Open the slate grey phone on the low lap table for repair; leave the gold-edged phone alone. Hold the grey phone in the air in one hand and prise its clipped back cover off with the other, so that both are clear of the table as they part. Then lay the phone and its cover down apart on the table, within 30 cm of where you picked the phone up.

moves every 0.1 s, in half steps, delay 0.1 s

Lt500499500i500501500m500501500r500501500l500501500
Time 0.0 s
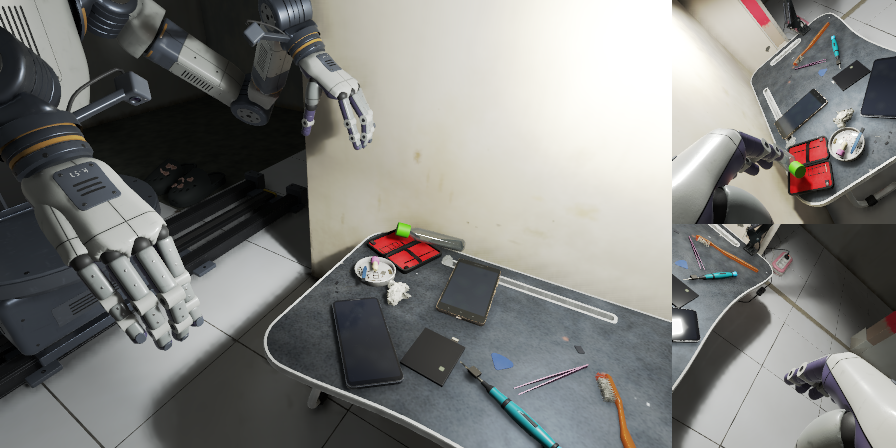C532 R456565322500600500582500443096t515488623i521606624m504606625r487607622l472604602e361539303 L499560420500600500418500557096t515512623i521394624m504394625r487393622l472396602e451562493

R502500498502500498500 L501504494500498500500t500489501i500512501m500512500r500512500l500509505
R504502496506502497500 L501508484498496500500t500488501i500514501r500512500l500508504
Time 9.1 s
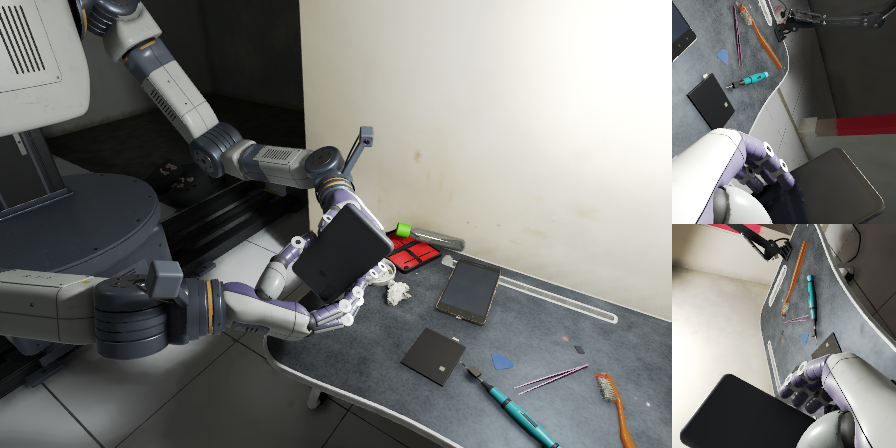C532 R500574345563481575571554454068t515505625i521588626m504588625r488588622l473589609e371572339 L504574353467481408424448538049t517485625i521429624m503412626r487414622l473422609e435581458

hold
Rt500511500i500491500m500488500r500488500l500491499
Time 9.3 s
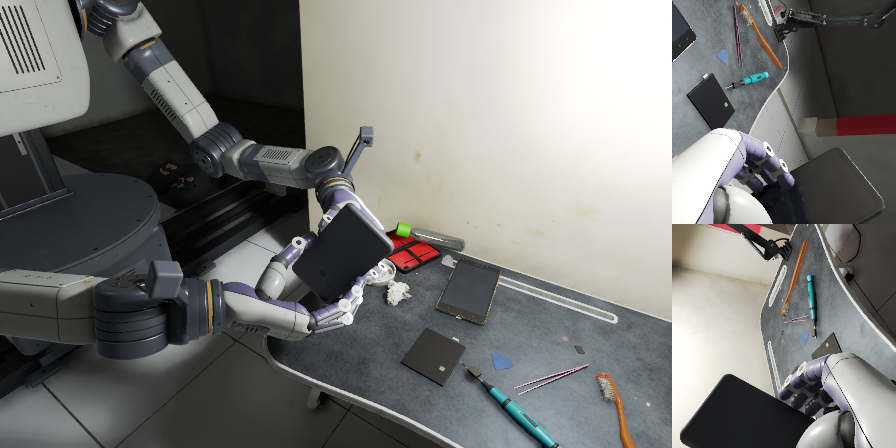C532 R500574345563482575570554454057t515510625i521580626m504583626r488582622l472579609e371572339 L504574353467481408424448538049t517485625i521429624m503413626r487414622l473422609e435581458

Rt500499499i500488499m500501499r500500499l500492499
Rt500504500i500499500m500498499r500499499l500499500
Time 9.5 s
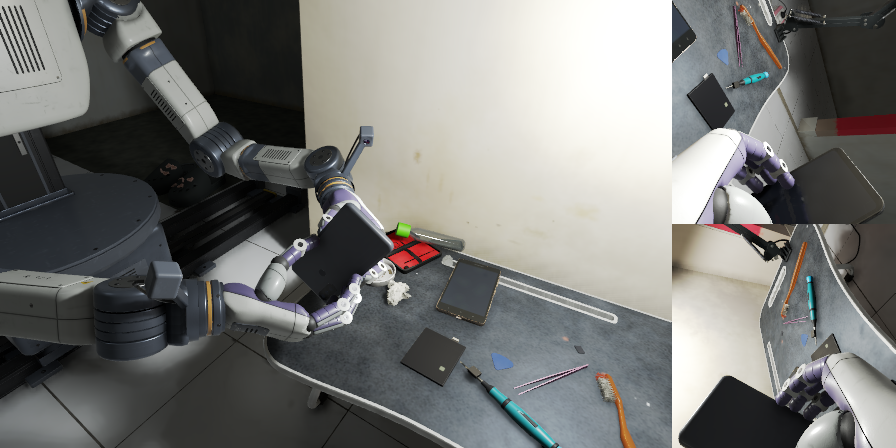C532 R500574345563482575570554454054t515509624i521574626m504584626r487582622l472575609e371572339 L504574353467481408424448538049t517485625i521429624m503413626r487414622l473422609e435581458

Rt500514499i500498499m500496499r500498499l500502500
Rt501522498i500496499m500492499
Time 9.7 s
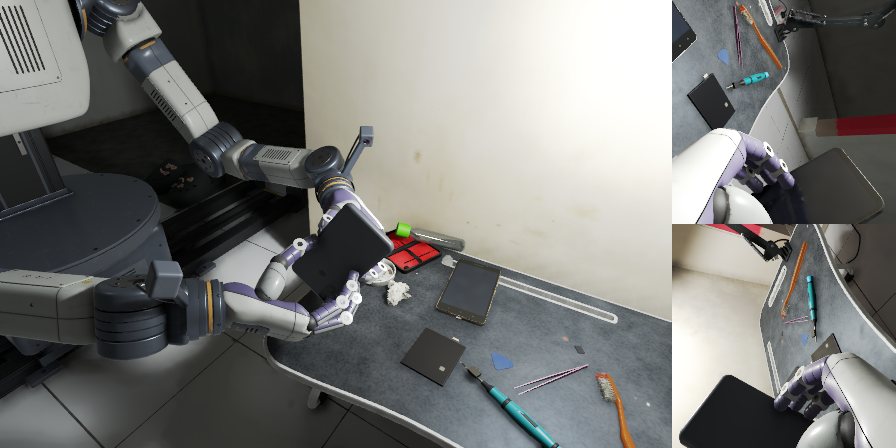C532 R500574345563482575570554454055t515510625i521576626m504584626r487583621l472577609e371572339 L504574353467481408424448538049t517485625i521429624m503413626r487414622l473422609e435581458

Rt501523496i500493498
Rr500497500
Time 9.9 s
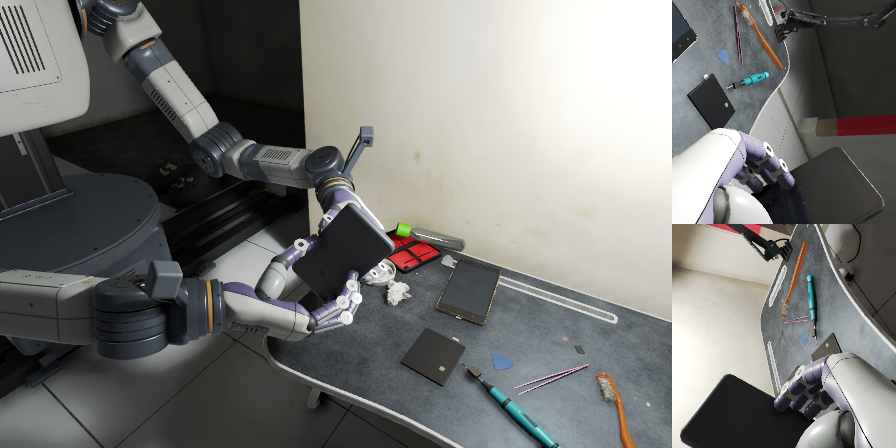C532 R500574345563482575571554454050t516513625i521570624m504586626r487584622l473578609e371572339 L504574353467481407424447538049t517484625i521429624m503412626r487414622l473422609e436581458

Rr500497500
Rt501521497 Lr501502500
Rr500497500
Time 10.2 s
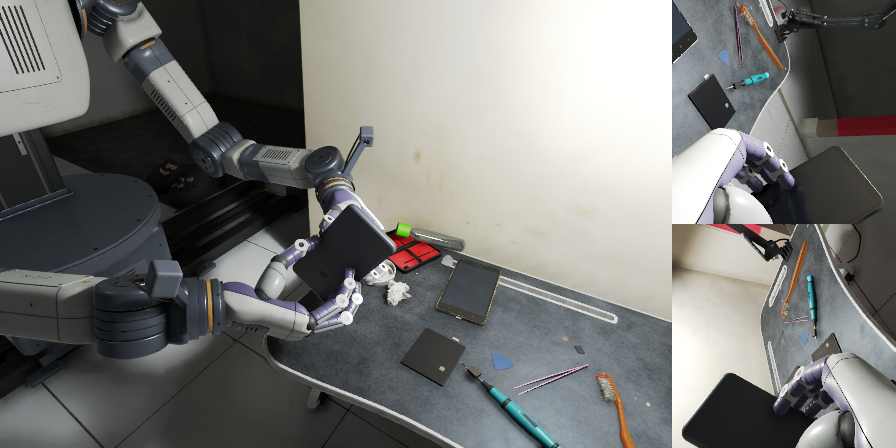C532 R500574345563482575570554454050t516513624i521569624m504587626r487585622l473578609e371572339 L504574353467481407424447538049t517483624i521429624m503411626r487413622l473422609e435581458

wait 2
R500500500 L500498500
R498500498 L500498502
hold
R498500496 L502498504
R499500494 L503498506
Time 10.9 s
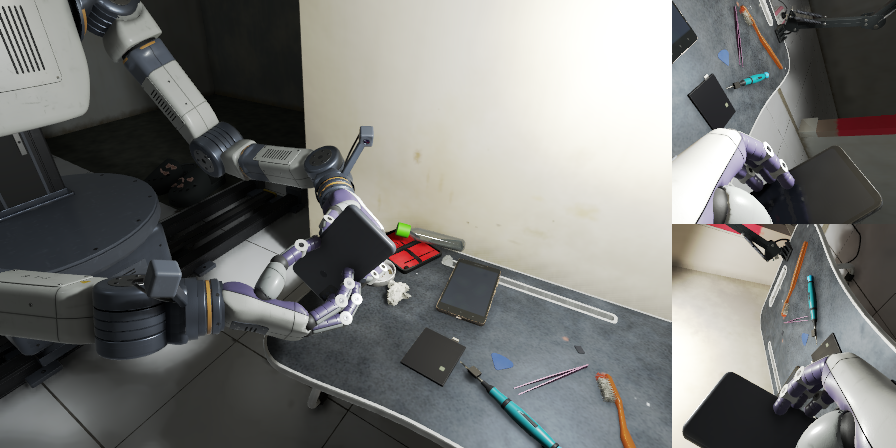C532 R500574345563482575571554454049t516514625i521569624m504587626r487585622l473578609e371572339 L504574353467481407424447538048t517483624i521429624m503411626r487413622l473422609e435581458

R497500494
R497500492 L503498506r500502500
R497500490r501497500 L505500508
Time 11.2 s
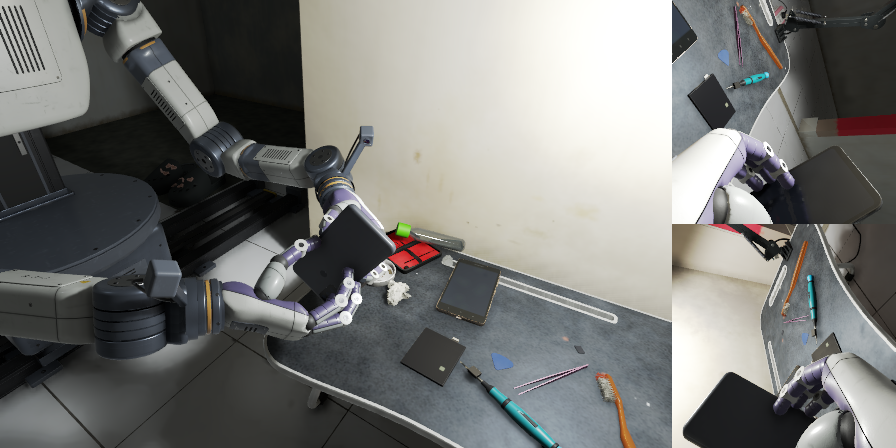C532 R500574345563482575570554454049t516514625i521569624m503587626r487586622l473578609e371572339 L504574354467481407424447538048t517483624i521429624m503411626r487413622l473422609e436581458

R497500492
L504500504
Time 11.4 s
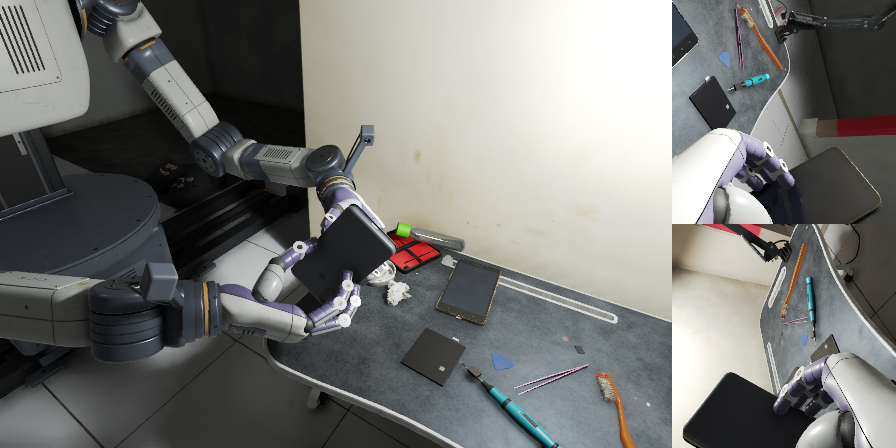C532 R499574344563482575570554454049t517515625i521569624m503588626r487586622l473578609e371572339 L505574354467481408424448538048t517483624i521429624m503411626r487413622l473422609e436581458

R498498498r500497499 L502500504
R496500496 L504498504
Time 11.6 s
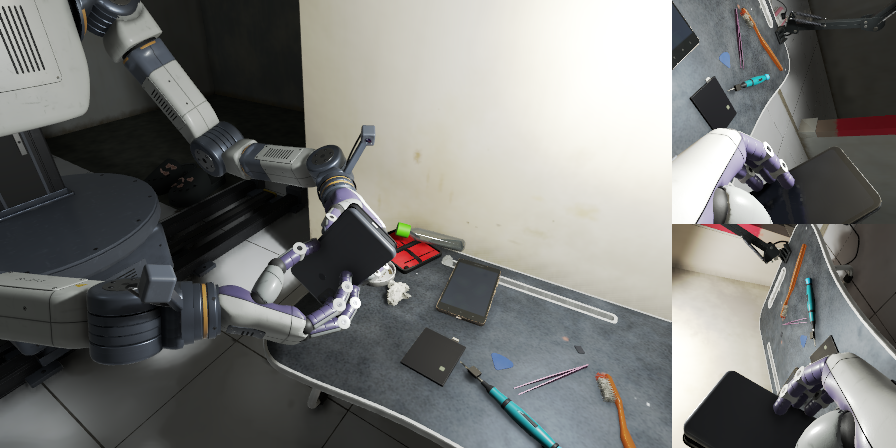C532 R499574343563481575570554454048t517515625i521569624m503588626r487586622l473578609e370572339 L505574355467481408424448538048t517483624i521429624m503411626r487413622l473422609e436581458

R495500494e500504504 L503500506
R495500492 L505500508
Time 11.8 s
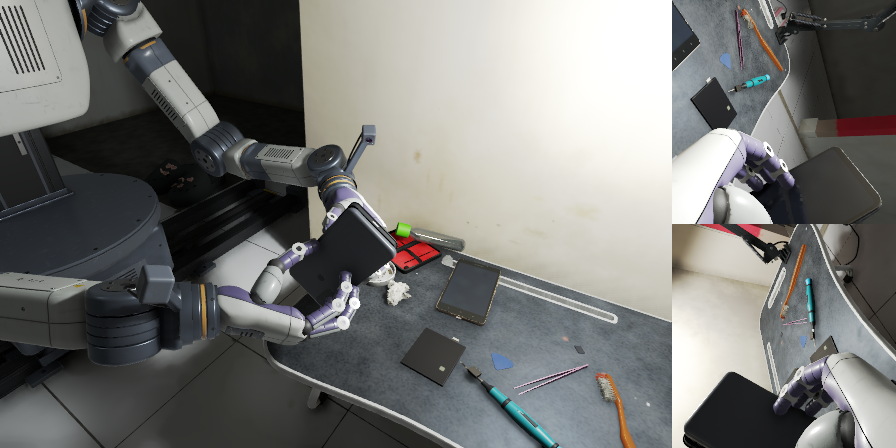C532 R499574343563482575570554454048t517515625i521569624m503588626r487586621l473578609e370573339 L505574355467481408424448538048t517483624i521429624m503411626r487413622l473422609e436581459

hold
hold
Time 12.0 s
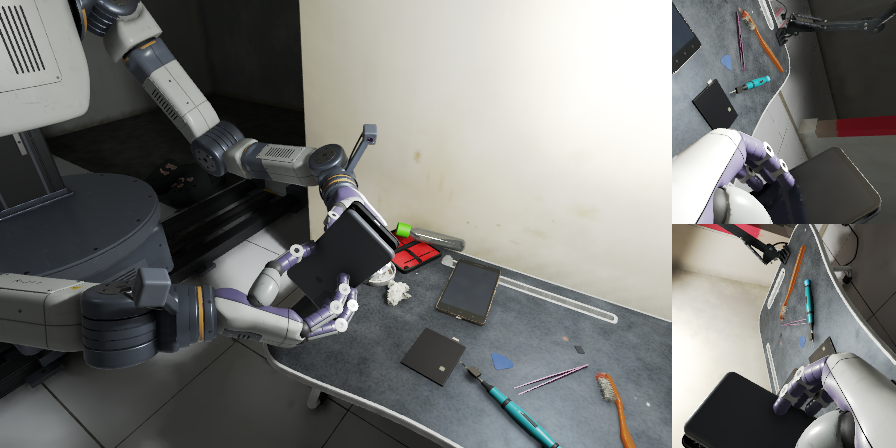C532 R498574342563482575570554454048t517515625i521569624m503588626r487586621l473578609e370573339 L506574356467481408424448538048t517483624i521429624m503411626r487413622l473422609e436581459

hold
R493500493496498502500 L500500498502502496500
R481498484492496503500t499516497i500501501m501488498 L502502496507504491500
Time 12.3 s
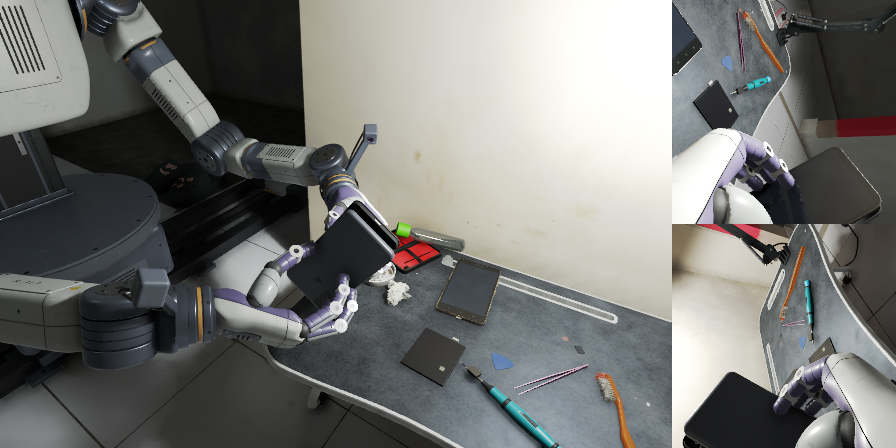C532 R498574342563482575570554454048t517515625i521569624m503588626r487586621l473578609e370573339 L506574356467481408424448538048t517483624i521429624m503411626r487413622l473422609e436580459

R464496471482494504500t499515497i500502501 L506504495515508483500
R451496462475492506500t499514498r500497500e457492442 L507506493522510476500
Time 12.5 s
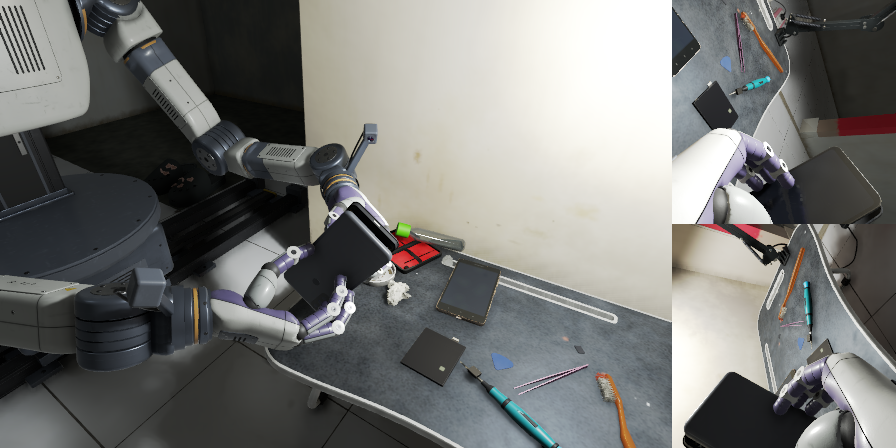C532 R496574340562485577570553453049t517515625i521570624m503588626r487586621l473578609e367573335 L506574356464485408423449538048t517483624i521429624m503411626r487413622l473422609e438579459

R442496453469492507500m501489498e446482427 L509504491526510472500
R438494451467490507500t499513498e444478427 L507508491527510470500
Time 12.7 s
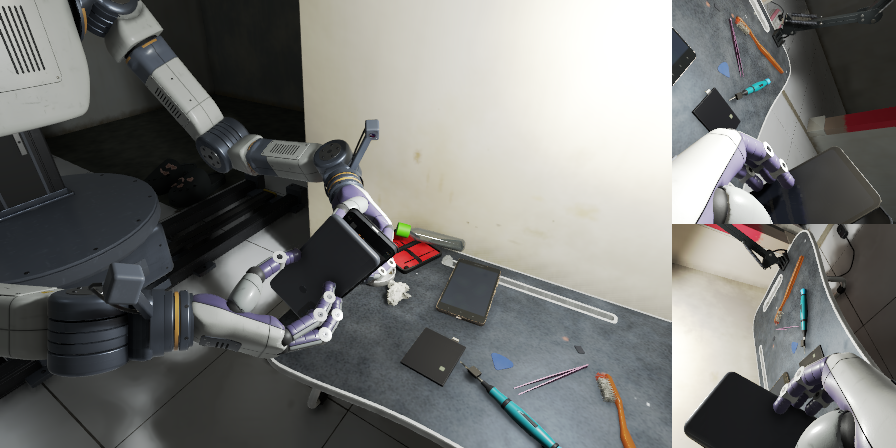C532 R489574335560496580570550449050t517515625i521570625m503588626r487586621l473578609e362571328 L506576355460499409419454537048t517483624i521429624m503411626r487413622l473422609e441577459

R438494453465488507500i500501500 L509506491527512470500
R441498457465488507500 L507508491527512470500
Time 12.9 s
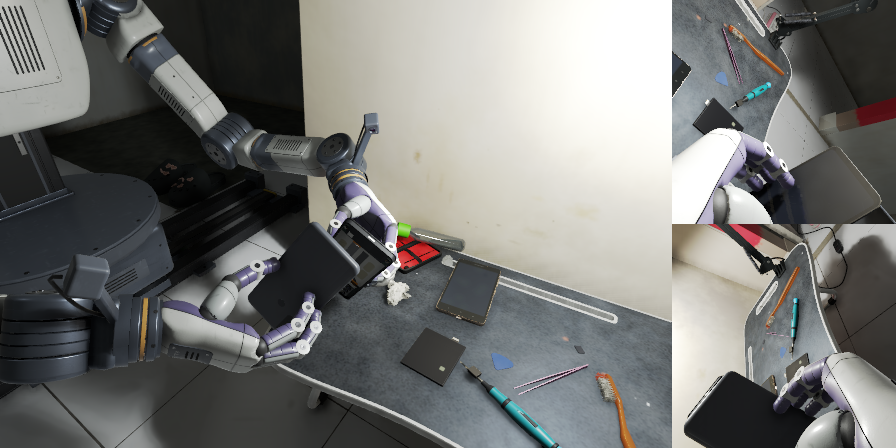C532 R485574332558504581571546447050t517515625i521571625m503588626r487586621l473578609e357569322 L507577354457508410416458536048t517483624i521429624m503411626r487413622l473422609e444575459

R455500464465488507500 L507506489527512470500
R466502473465490507500 L505508488529512470500
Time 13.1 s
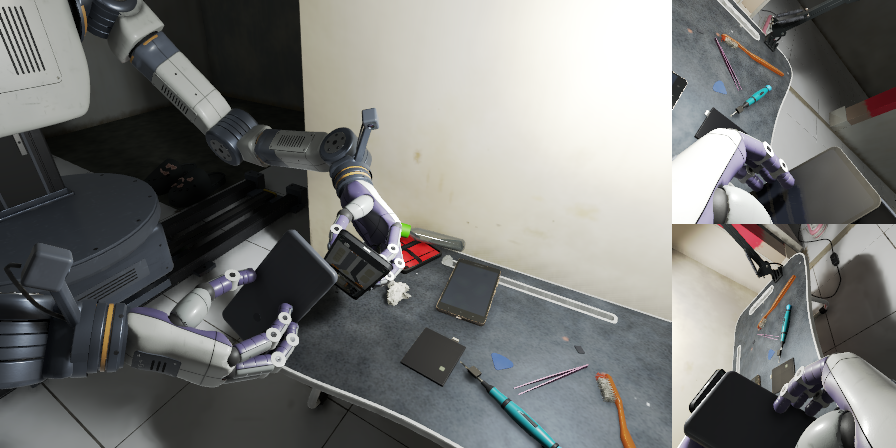C532 R479574328555515582572542444050t517515625i521571625m503588626r487586621l473578609e353567318 L508578353455520413414463536048t517483624i521429624m503411626r487413622l473422609e447572459

R479506482465490507500 L507508489529512470500
R485508489465490509500 L507508489527512470500
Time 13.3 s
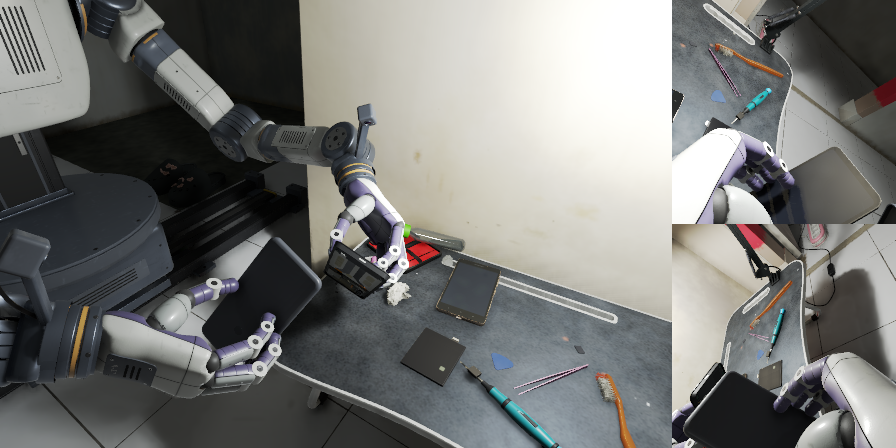C532 R476575325552526582573537442050t517515625i521571625m503588626r487586621l473578609e352565315 L508579352454533417412469536048t517483624i521429624m503411626r487413622l473422609e450569458

R491508493465488509500 L505508488527512470500
R491508491465488507500 L505508488527510470500
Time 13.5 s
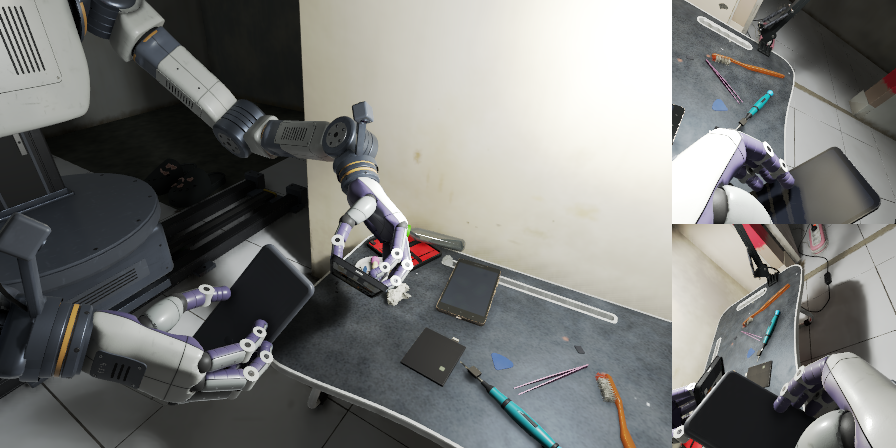C532 R475576324548537580574533441050t517515625i521571625m503588626r487586621l473578609e352562313 L509580351455544423411474537048t517483624i521429624m503411626r487413622l473422609e452567456

R491510493465488507500 L505510488527510470500
R491510493467490507500 L505514486527512470500
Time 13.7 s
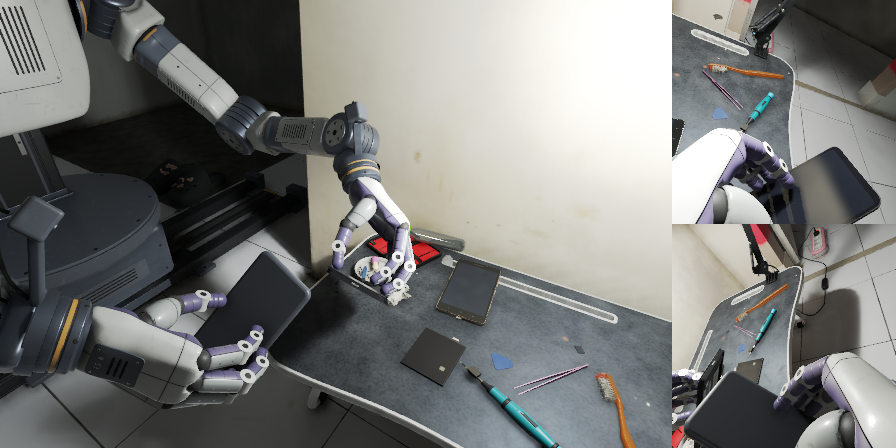C532 R474578323544547577575527440050t517515625i521571625m503588626r487586621l473578609e352560311 L509582350457555428410480538048t517483624i521429624m503411626r487413622l473422609e454565455

R491510493465490509500 L505520486529512470500
R491510493465490509500 L503528484529512468500
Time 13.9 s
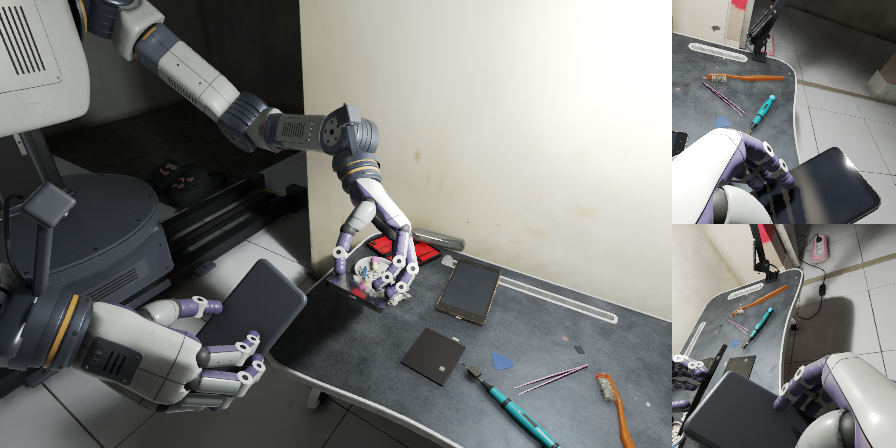C532 R473579323540556572577523440050t517515625i521571625m503588626r487586621l473578609e352559310 L510584349460566436410485541048t517483624i521429624m503411626r487413622l473422609e455563453

R490510495465490507500 L503536486527512470500
R490510495467490507500 L503538486527512470500
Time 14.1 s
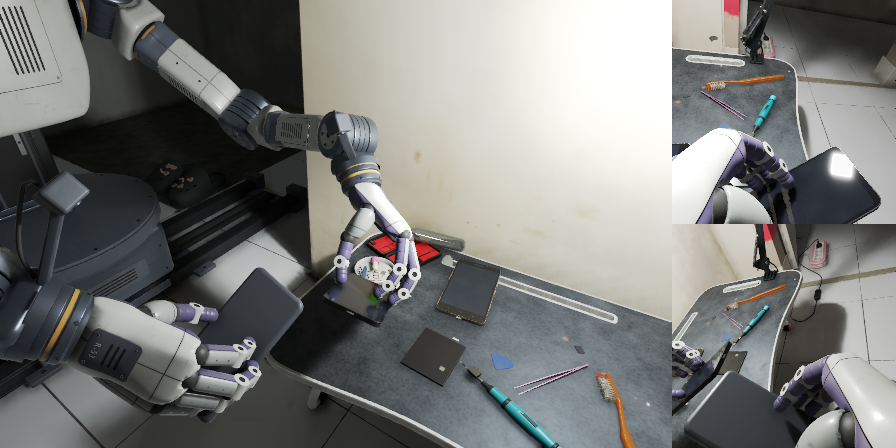C532 R471580322536566566578518440050t517515625i521571625m503588626r487586621l473578609e352557309 L510587348465575444410491543048t517483624i521429624m503411626r487413622l473422609e456561451

R488510495465490507500 L505538486527512470500
R490510495465490509500 L503538484527512470500
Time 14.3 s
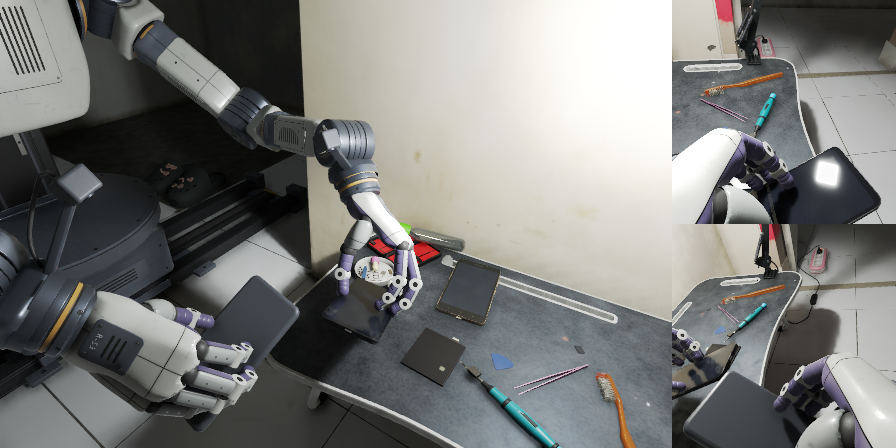C532 R470582321532573560580513441050t517515625i521571625m503588626r487586621l473578609e353555308 L511591347471583452411495546048t517483624i521429624m503411626r487413622l473422609e456560449

R490510495465490509500 L503540486527510470500
R490512495465490509500 L503542488526510472500
